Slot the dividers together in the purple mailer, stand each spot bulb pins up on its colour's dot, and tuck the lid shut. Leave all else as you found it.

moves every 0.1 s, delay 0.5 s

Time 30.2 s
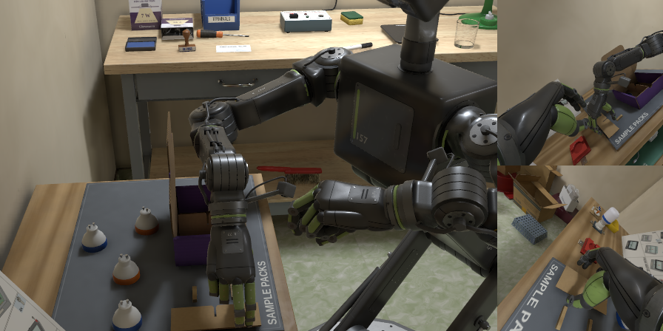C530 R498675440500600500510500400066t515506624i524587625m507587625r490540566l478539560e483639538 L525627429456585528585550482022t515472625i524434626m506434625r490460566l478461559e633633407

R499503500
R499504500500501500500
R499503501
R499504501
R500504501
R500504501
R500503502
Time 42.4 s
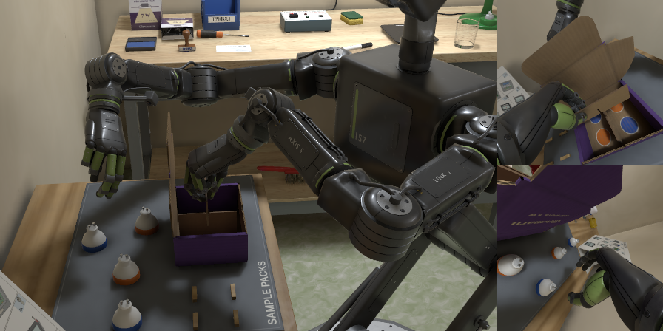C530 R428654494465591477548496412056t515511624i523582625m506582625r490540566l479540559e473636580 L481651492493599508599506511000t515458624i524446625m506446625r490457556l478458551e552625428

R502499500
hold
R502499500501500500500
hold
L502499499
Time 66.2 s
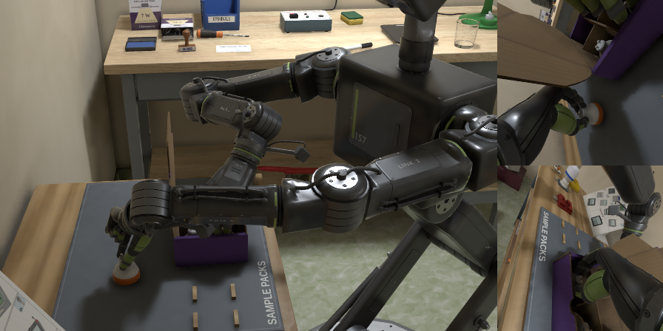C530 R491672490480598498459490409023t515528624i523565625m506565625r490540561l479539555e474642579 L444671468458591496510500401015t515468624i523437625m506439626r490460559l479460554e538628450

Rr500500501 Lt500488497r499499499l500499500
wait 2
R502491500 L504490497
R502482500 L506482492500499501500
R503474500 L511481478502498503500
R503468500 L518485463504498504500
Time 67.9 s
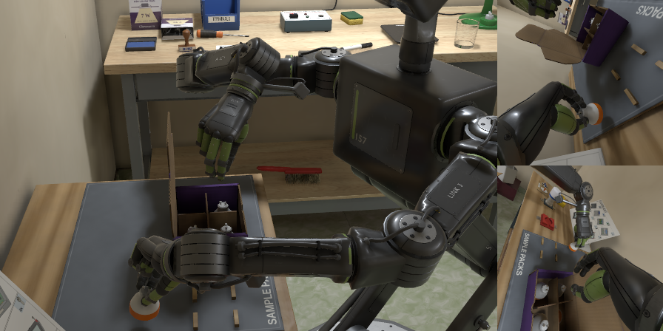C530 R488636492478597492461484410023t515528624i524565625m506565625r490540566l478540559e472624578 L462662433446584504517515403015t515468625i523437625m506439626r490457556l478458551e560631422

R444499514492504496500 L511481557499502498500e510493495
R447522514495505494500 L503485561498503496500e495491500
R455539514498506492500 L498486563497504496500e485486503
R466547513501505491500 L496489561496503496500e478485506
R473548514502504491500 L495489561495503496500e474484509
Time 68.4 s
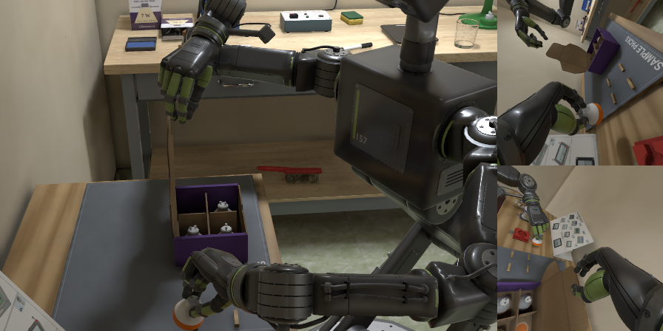C530 R469611496477595478460470414023t515528624i524565625m506565625r490540566l478540559e473617586 L482654424439578513519531407015t515468625i523438625m506439626r490457556l478458551e583636409

R477543514502504492500 L494491561494503496500e468481513
R480529513502503494500 L492493561494503496500e464479517
R483514510501502496500 L490495560494503496500e462481522
R490503505500501498500 L489496559494503496500e461480527
L489500559493503496500e459481533
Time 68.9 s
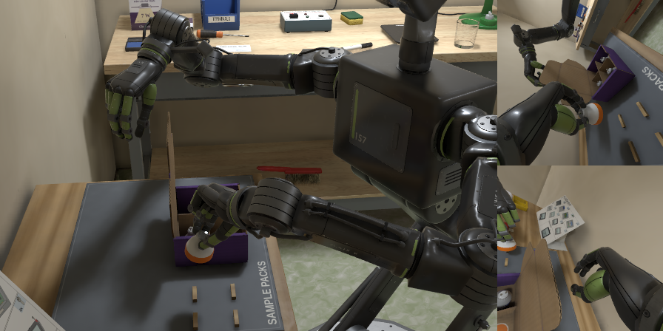C530 R445628503489596475448473419023t515528624i524565625m506565625r490540566l478540559e475627597 L482647457446583511517523404015t515468625i523438625m506439626r490457556l478458551e582630409

R502499499 L490505555493503496500e463485535
L491508548494502497500e467490535
L493512535495501498500e476496528
L495509523497501499500e485499519
R502499499 L499506510e492501510
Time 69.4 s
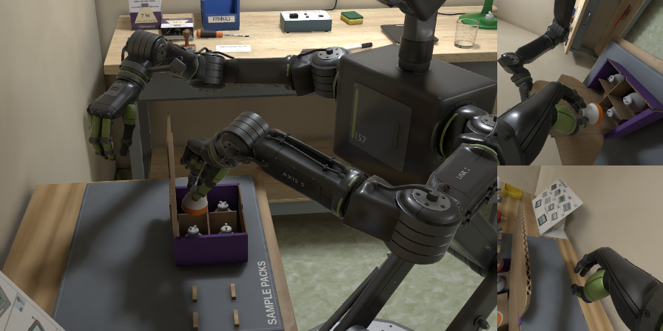C530 R436639508497597477443479421023t515528624i524565625m506565625r490540566l478540559e477632601 L477646489453588503513510401015t515468625i523438625m506439626r490457556l478458551e562619419

Le498499503
hold
hold
hold
hold
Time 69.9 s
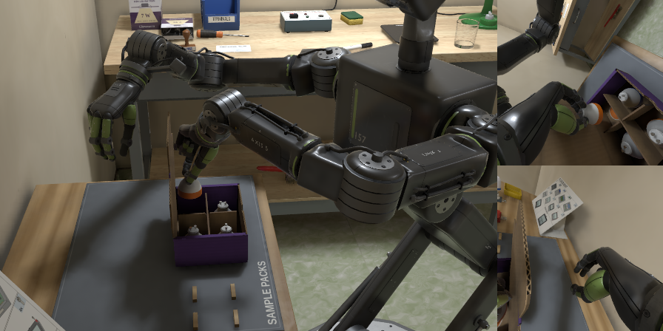C530 R436639508496597477443479421023t515528624i524565625m506565625r490540566l478540559e476632601 L472651510458591495510500400015t515468625i523437625m506439626r490457556l478458551e547614435

hold
L501498499
hold
L501499500
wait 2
L502506500
L503513499
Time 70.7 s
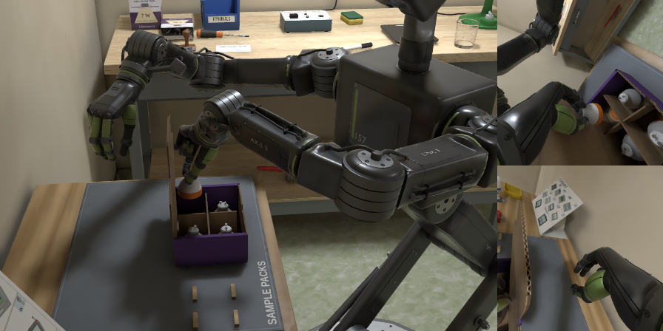C530 R436639508496597477443479421023t515528624i524565625m506565625r490540566l478540559e476632601 L472651510458591496510500400015t515468625i523438625m506439626r490457556l478458551e546613436

L503520499
L503525500
L502526500
L502525500
L501518500
L502513500
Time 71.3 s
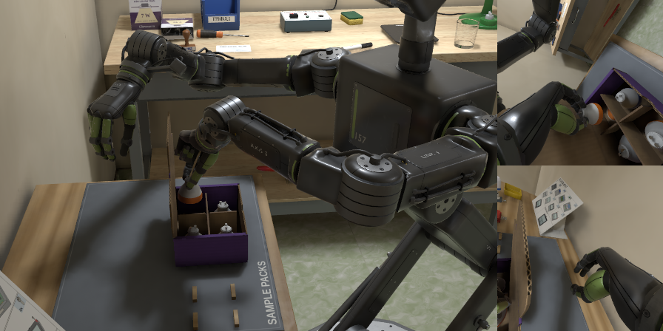C530 R436639508496597477443479421023t515528624i524565625m506565625r490540566l478540559e476632601 L472655509458591496510500401015t515468625i523438625m506439626r490457556l478458551e546615436

L502510500
L502508499t501491497i500504499m500505498
L501504499t500497499i500501499m500502499
Lt500501500i500499500m500499500
Lt500503500i500496500m500497500
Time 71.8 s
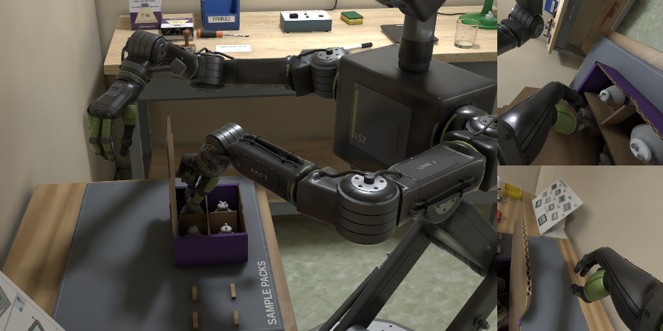C530 R436639508496597477443479421023t515528624i524565625m506565625r490540566l478540559e476632601 L472668510458591496510500401015t515468625i523438625m506439626r490457556l478458551e546623435

Lm500497500
Li500498500
Li500502500
Lm500497500
hold
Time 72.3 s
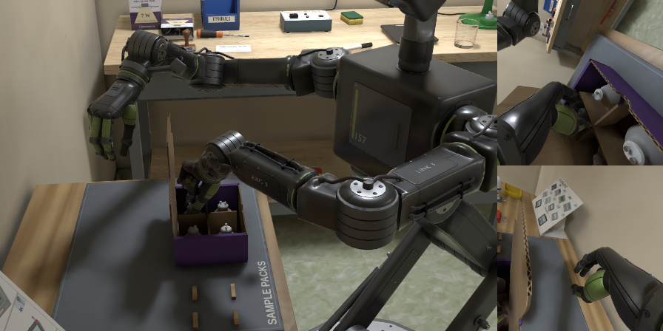C530 R436639508496597477443479421023t515528624i524565625m506565625r490540566l478540559e476632601 L472671509458591496510500401018t515470625i523437625m506438626r490457556l478458551e546625435

hold
Lm500497501
hold
L502494500m500496501e499495501
L503486500e499490500
L503477500e500486500
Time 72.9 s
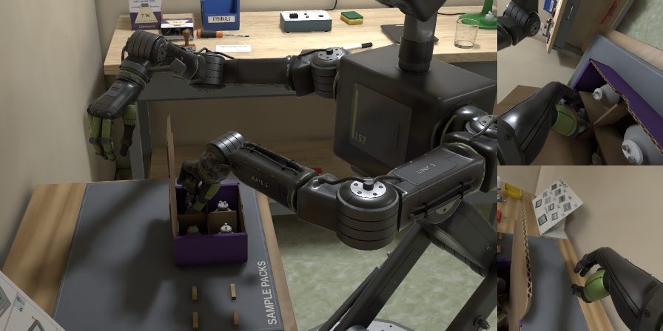C530 R436639508496597477443479421023t515528624i524565625m506565625r490540566l478540559e476632601 L472671509458591496510500401020t515472624i523436625m506437625r490457556l478458551e547625435

L504469499m500501500r500501502l500501502e501485499
L512467493502500501500i500499501r500501504e509484490
L526471483505498502500r501503505l501502505e523490474
L538477471508496502500i500499500r500501506l501501503e538498461
L544479461511494502500r500500504e550505455
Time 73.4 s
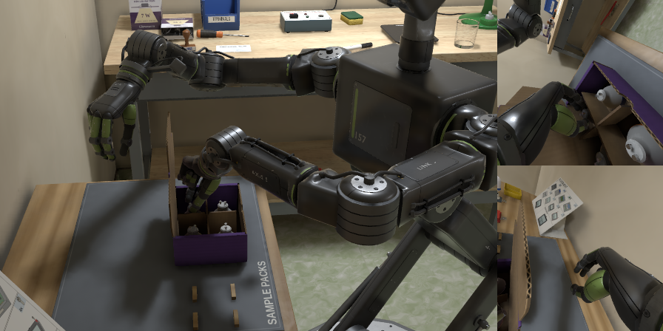C530 R436639508496597477443479421023t515528624i524565625m506565625r490540566l478540559e477632601 L473668510458591496510500401022t515472624i523436625m506433626r490457556l478458551e547623435

L539480453512492499500r500499503l501501503e554510459
L527476448513491495500r500500502e550507469
L514475446512490490500r500500502
L504472447511489487500r500500502l500500502
L502477455509490487500r500500501
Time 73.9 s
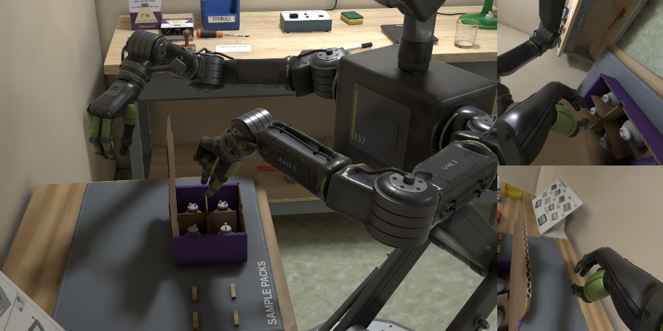C530 R436639508496597477443479421023t515528624i524565625m506565625r490540566l478540559e476632601 L485653501455589502514509401022t515472624i523435625m506434626r490460562l478460556e556616424

L506485467507493491500
L508492481504496495500
L506497492
hold
L501499500500500500500
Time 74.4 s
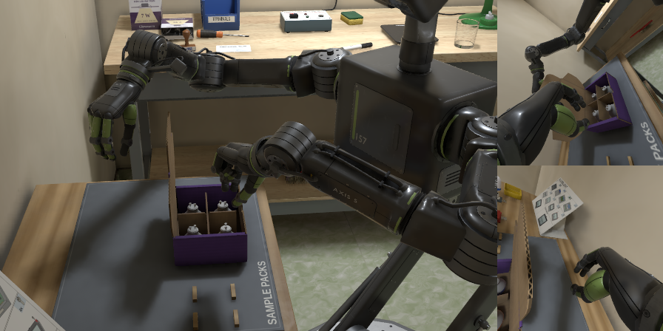C530 R436639508496597477443479421023t515528624i524565625m506565625r490540566l478540559e476633601 L495640474466593515534526410022t515472624i523435625m506434626r490459566l479461559e580619409

hold
B500501496
B498505486
B496511471
B494517456
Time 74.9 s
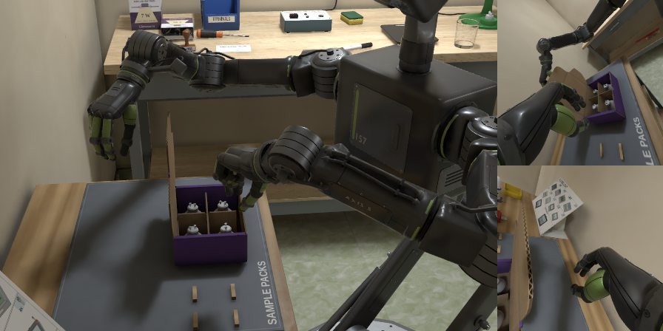C530 R436639508496597477443479421023t515528624i524565625m506565625r490540566l478540559e476633601 L498637467472594518540529413022t515472624i523435625m506434626r490459566l479461560e584619408

B493522443
L502499499 B492525435
B492527430
B492527429
B492526431
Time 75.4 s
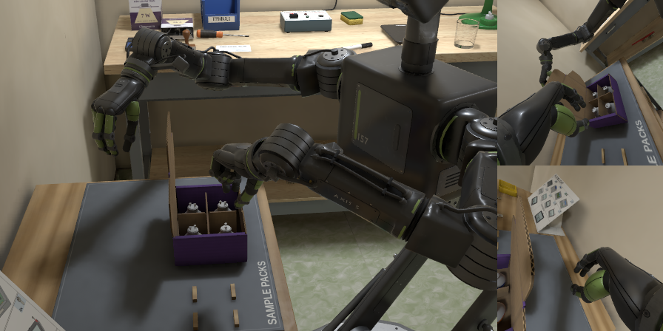C530 R437639516495597477438479424023t515528624i524565625m506565625r490540566l478540559e481633604 L496637471473594520535528411022t515472624i523435625m506434626r490459566l479461560e581619406

B493523438
B494520447
B495516458
B496510473
B498504488
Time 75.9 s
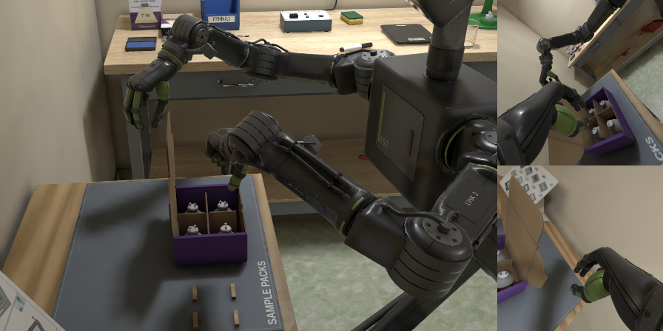C530 R448639544489597479421479442023t515528624i524565625m506565625r490540566l478540559e511633618 L494637486479594526511529405022t515472624i523435625m506434626r490459566l479461560e560619403

hold
hold
hold
hold
hold
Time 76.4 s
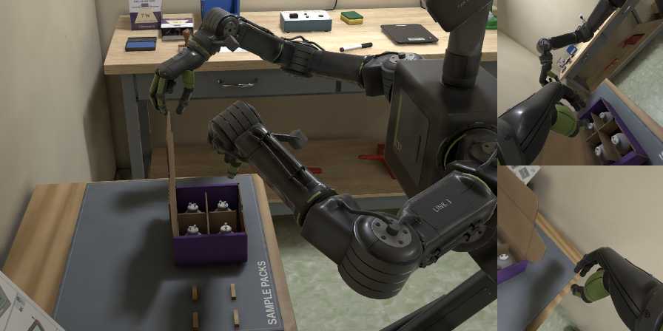C530 R458639560486597481413479456023t515528624i524565625m506565625r490540566l478540559e536633624 L494637495483594529496529404022t515472624i523435625m506434626r490459566l479461560e544619403

Li500498501
Lt500508502i500489503m500495501r500501504l500500501
Lt500522502i499478502m500482502r499501522l502504510
Lt500533500i498468499m499469501r497477548l499493535
Lt500532497i498471497m498467499r497447551l495462547
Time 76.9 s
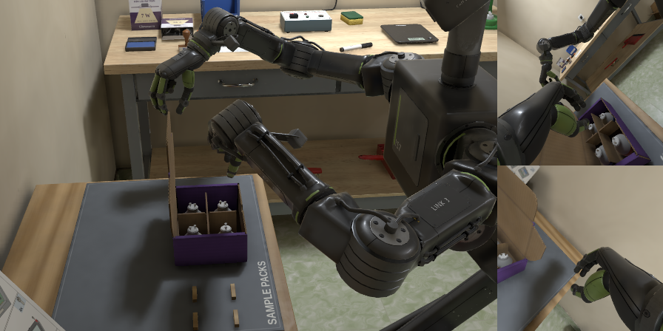C530 R458639560486597481413479456023t515528624i524565625m506565625r490540566l478540559e536633624 L494637496483594529496529404022t515472624i523435625m506434626r490459566l479461560e544619403

R501499499 Li498481496r498436531l491435530
Li499492498m499489498r500459508l494449510
Lr501480498l498472495
Lm500498499r500492498l500491496
Ll501495497
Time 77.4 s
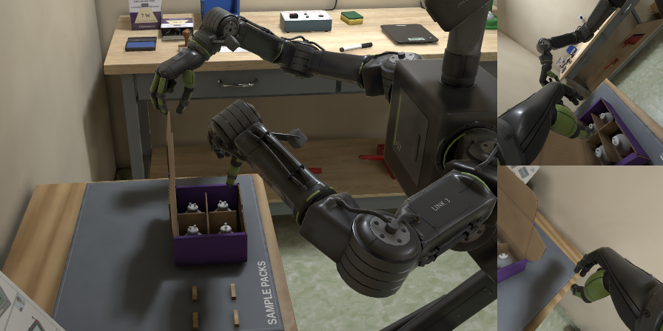C530 R458639560486597481413479456023t515528624i524565625m506565625r490540566l478540559e536633624 L494637496483594529496529404084t515503626i522402626m505405627r488440614l478454596e544619403

Ri500502500
Rt500492501i500511502m500505501r500499504l501499501
Rt500478502i499525502m500518502r499499521l502495511 Ll500499500
Rt500466500i498530500m499529502r497523549l499507536
Rt501468498i497526498m498532500r495553551l495538547
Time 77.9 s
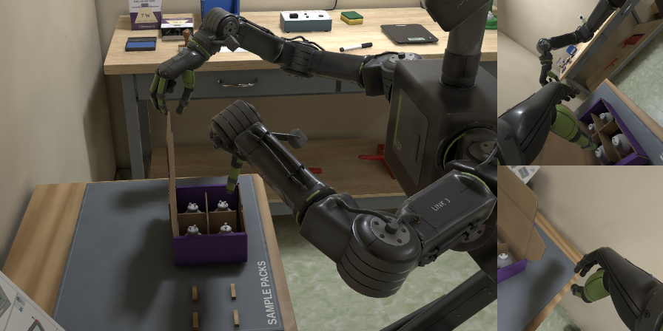C530 R458639560486597481413479456023t515528624i524565625m506565625r490540566l478540559e536633624 L494637496483594529496529404096t515512623i521394624m504394625r488394622l472400604e544619403

Ri498516497m498523498r498565532l490564531 Ll499499499
Ri499509498m499513498r500541508l494552510
Rt500497499r501520498l498532493
Rr501508498 Ll501501501
R501497497498501499500t500514501i500489501m500490500r500493499l501489504 L500498498502498499500t500485501i500510501m500511500r500512500l501528507
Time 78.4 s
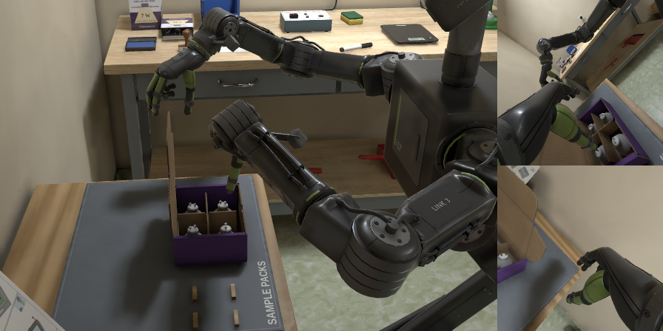C530 R458639560486597481413479456074t514502626i523593627m506588628r489548604l480538585e536633624 L494637496483594529496529404096t515512623i521394624m504394625r487393621l472397603e544619403

R501494491493502498500t500516501i500484501m500488499r500489500l500490505 L496495494505493495500t500484501i500512501m500513500r500513500l501522508
R502491486489502497500t500514501i500486501m500489500r500489500l500489504 L494493489509487492500t500486500i500514500m500512500r500512500l500504502
R503490484486503496500t500511500i500489500m500488500r500489500l500489500 L495490484513482490500t500488500i500512500m500512500r500512500l500502500
R503488483484504496500t500513500i500488500m500488500r500489500 L497488482515479489500t500486500i500513500m500512500r500513500l500511500
R503489482484504496500t500513500i500489500m500488500r500489500 L498488481516478489500t500486500i500513500m500512500r500512500l500513500
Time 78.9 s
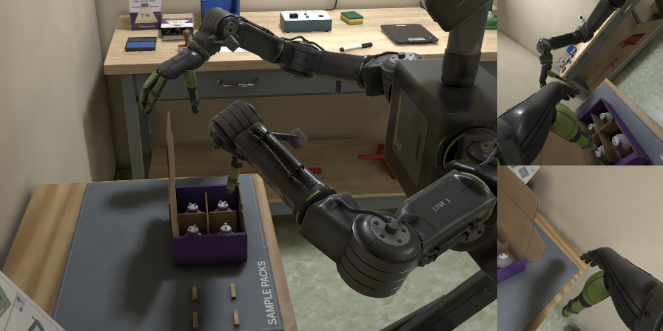C530 R458639560486597481413479456096t515488623i521605624m504606626r488606622l472601604e536633624 L494637496483594529496529404096t515512623i521394624m504394625r487394621l472397603e544619403

R503490483484504496500t500511500i500489500m500488500r500488500l499492499 L498489481516478489500t500489500i500512500m500512500r500512500l500511500e526502481
R503490483484504495500t500509500i500488500m500488500r500488500l500495500 L496488481517479488500t500491500i500512500m500512500r500512500l500505500e526497483
R502490485484503495500t500509500i500494500m500488500r500488500l500495500 L495487481517480486500t500492500i500510500m500512500r500511500l500504500e523497486
R502491485484503494500t500503500i500494500m500495500r500494500l500496500 L493487481517481485500t500498500i500505500m500505500r500505500
R503492485485503493500t500503500m500495500r500495500 L491488482517483484500t500498500i500503500m500504500r500503500
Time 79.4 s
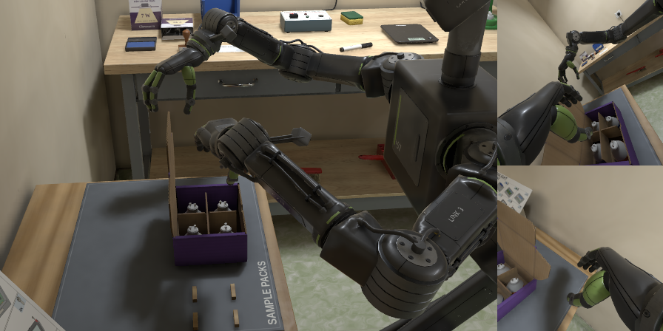C530 R458634552491591459409476466057t515512625i521582626m504585625r488585622l473579609e535634623 L491633489488589545530546416056t515487624i521417625m504415625r487416621l472422609e551622396

R503491486485502493500t500502499i500497499m500499499 L488488483517484483500t501499500m500501500
R502491487484502493500t500507498i500495499m500497499 L486489483517484482500t501494499i500504500m500502500
R502492487484502492500t500502500i500499500m500499500 L484490484517485481500t500499500i500501500
R502492487485501492500t500504499i500498499m500499500 L483491486517487480500t500495499i500502499m500502499
R502493486486501491500t500507499i500497499m500498500e498505495 L480493488518488479500t500501501i500498500m499500500
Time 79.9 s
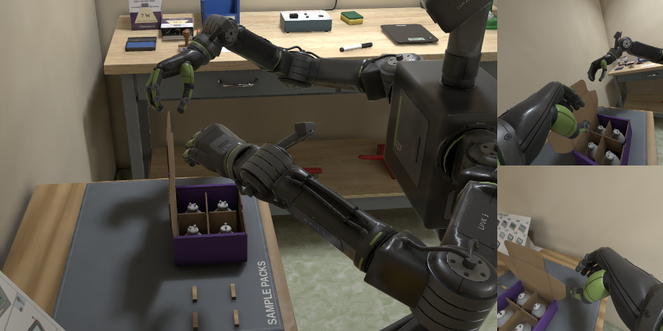C530 R460629542496575435405477480031t515524625i521569626m504570625r488570622l472571609e534639621 L488626480488574566569554452030t515476624i521432625m504431625r487431621l472430609e564622388

R502493486486501491500t500498500i500502500m499500500 L478494491518489479500
R503493485486500491500t500496501i500503501 L476497494517490479500
R503494485487500492500 L477500499514491481500t500501500
R503496485489500493500 L482503507511494486500e485492509
R503498488493500496500m501500500 L489503509506496491500
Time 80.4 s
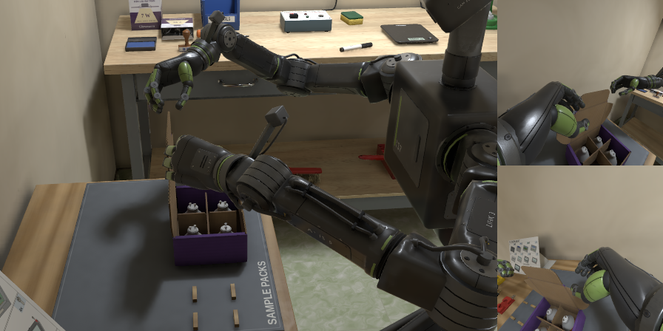C530 R460624534503554416401487488022t515529623i521565625m504567625r488568622l472570609e533643618 L479620472491553584594534489023t515472624i521435625m504433625r487432621l472430609e568620386

R502499494497500498500 L495501505
L500499502
hold
hold
hold
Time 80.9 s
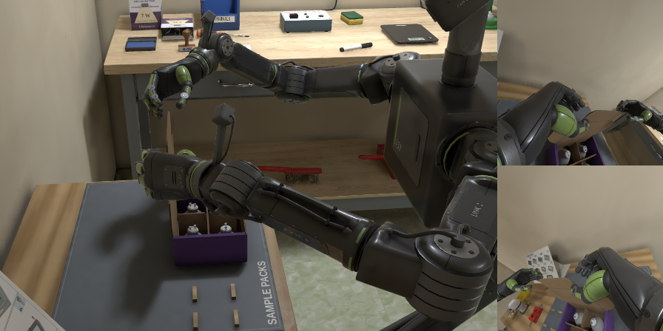C530 R461621525509533406400500490026t515527624i521567625m503567625r488568622l472570609e531646615 L467620472491532594600501509026t515474625i521433625m503432625r487432621l472430609e562616390

hold
R501499501 L501499501
R501499502 L501499501501500500500
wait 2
R501499500
R501499499t500504500i500496500m500496500r500496500l500496500 L501499501t500496500i500504500m501505500r500504500l500505500
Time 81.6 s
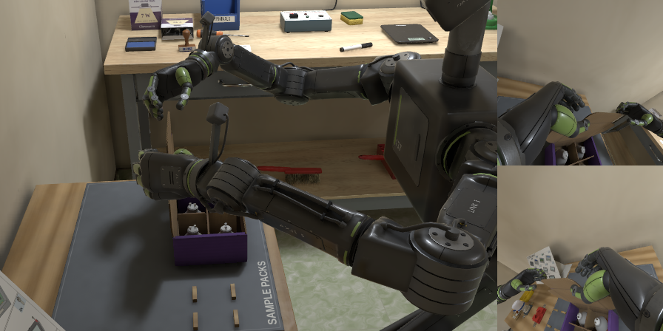C530 R461621524509531405400501491026t515527624i521567625m504567625r488568622l472570609e531647614 L467620473491532594600499510026t515474624i521433625m503432625r487432621l472430609e560615391

R502500495i500498500m499500500 L501500506t500495499i500502500m501501500r500505500
R502502491t500503500i500497500m500498500 L501502513t500497500i500503500m500503500r500503500
R503503487t500505499i500497499m500499500 L500503517t500494498i500503499r500502500
R503504486t500501500i500498500m500497500 L500503518t500499500i500502500m500502500
R502504487t500505499i500497500m500499500 L500503516t500495498i500503499
R502503488t500501501m500497501r500496500l500496500 L501502514t500501501i500502500m500503500r500503500l501504500
R502501493t500502500i500496500m500496500r500494500l500495500 L501501509t500499501i500504500m500505500r500505500l501505500
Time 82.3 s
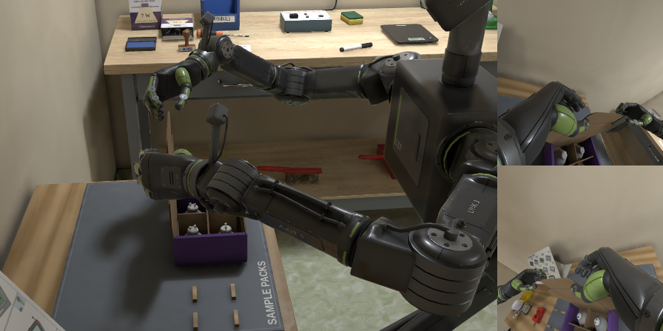C530 R461621524509531405400501491021t515529624i521565625m504565625r488565622l472567609e531647614 L466620474491531595600499510021t515471624i521435625m504435625r487435621l472433609e560615391

Rt499502501i500496500m500495500r500494500l500495500 Li500502501m500505500r500505500l500505500
R502499500t500504500i500496500m500494500r500494500l501495500 Lt500497501i500503501m500505500r500505500l500505500
Ri500495500m500495500r500494500l501495500 L501499500t500496500i500504500m500505500r500505500l500505500
R501499500t500505500i500495500m500495500r500494500l500495500 Lt500495500i500506500m500505500r500505500l500505500
Rt500504500i500495500m500494500l500495500 Lt500495500i500506500m500505500r500505500l500505500
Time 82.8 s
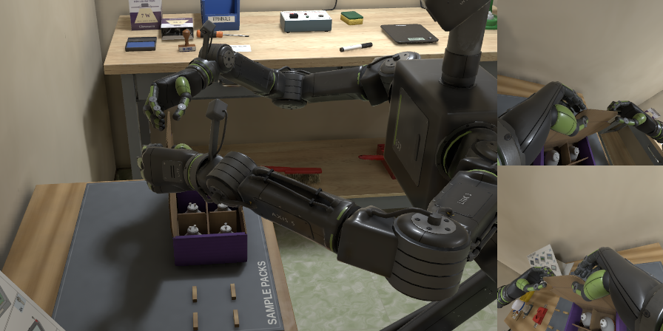C530 R462624517509531405400501490014t516534624i521561625m504563625r488563622l472565609e529649610 L466622482491531595600499510013t515466623i521439625m504437625r487437622l472435609e556612394

Rt500501500m500497500r500498499l500495500 Lt500495500i500506500m500504500
Rt501507497i499497498m500499498r500497499 Lt500493497i500503498m500501499r500503499l500504500
Rt501516494i499493497m500498498r500497498 Lt501485494i500506497m500502498
R502499500500500501500t502522490i499491495m500496497r501496498l500499500 L502499501500501501500t502478490i499508495m500504497r501503499
R504499501500499506500t502519492 L504499500499501506500t502480491r501503499
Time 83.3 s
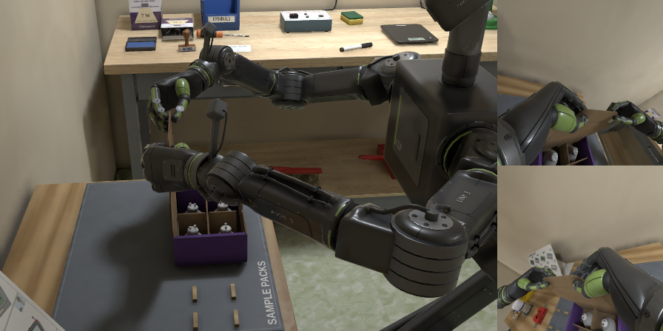C530 R462624516509531405400501491003t515537624i521555625m504555625r487554622l472557609e529649610 L466622483491531595600499510004t515464625i521444626m504445625r487445622l472444609e556611394

R506499501500498512500t502519492i499489495m501494497l500498500 L507498500498502512500t502481492i499511495m501506497l501501500
R509499502500498517500i499487496l500499500 L509499501496502517500
R510499502500498520500i499487495r500498499 L510499501496503520500r500503499
R511500502500497521500m500495498 L512499501496503521500i499512495
R511501501500497521500 L512500501496503521500
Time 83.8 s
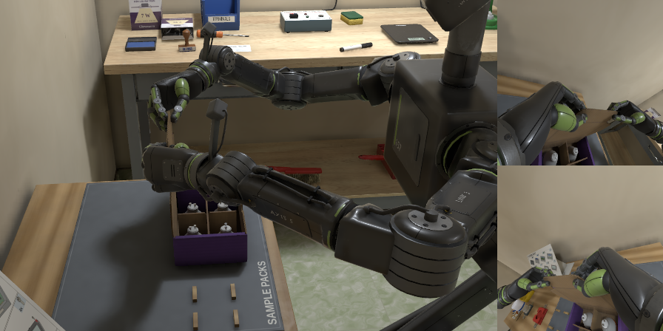C530 R462624516509531405400500491000t515540624i521553625m504553625r487552622l472552609e529649610 L466622483491531595600500509000t515460624i521447625m504447625r487448622l472449609e556612394

R511501502501498521500 L512500502495503521500
R510501502501498522500 L511501502495503521500
R510502502501498522500 L511502502495502521500
R509503502501498522500t499518492i500486494m500498499 L510503502495502521500
R509504502502498521500 L509503503495502521500t499483493i499515494m500503499r500501500
